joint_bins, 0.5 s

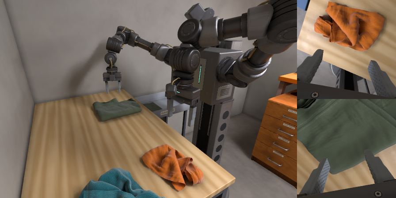R joints 121 41 -119 112 -70 19 89, 498 -292 948, 3 6 -100, -94 35 0, 63. L joints 137 40 -123 123 -71 30 2, 436 291 1022, 0 0 -100, 25 -97 0, 80. Torso joints 648. Base. Camera 794 695 1320, -45 -80 -39, -87 49 0

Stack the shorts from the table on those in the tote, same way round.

121 115 135 135 125 119 209 145 128 128 128 128 128 128 128 186 128 128 128 128
